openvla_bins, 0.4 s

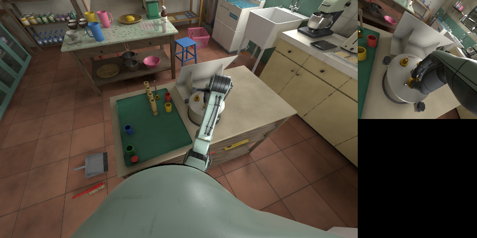R 163 -100 781, -1 59 80, 20 -79 58, 9, tips 21 41 148, 31 66 149, 7 71 150, -13 52 67. Base. Head -9 54. Camera 1544, 0 -59 -81

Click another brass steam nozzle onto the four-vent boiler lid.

182 112 141 128 149 157 0 128 128 128 128 128 128 128 128 128 128 128 128 128 128 128 128 128
